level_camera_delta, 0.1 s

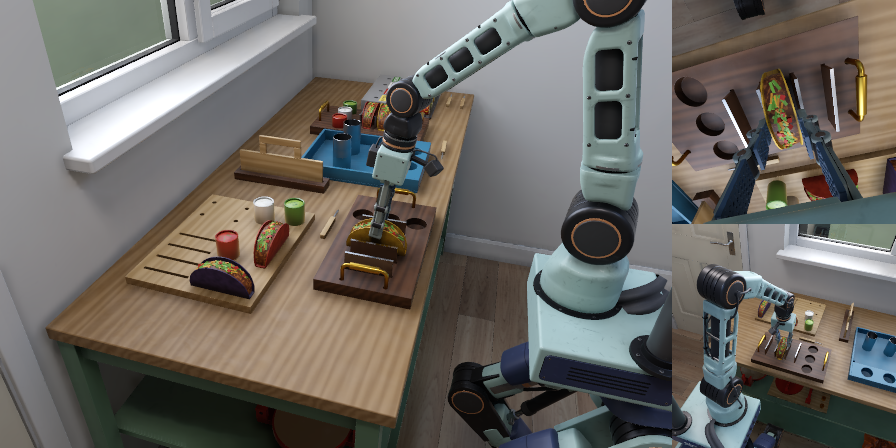R 102 605 948, -13 99 4, -29 0 -96, 38. Base. Camera 707, 1 54 84, 100 -2 0

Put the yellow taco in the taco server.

R500501498500500500498 B500500500
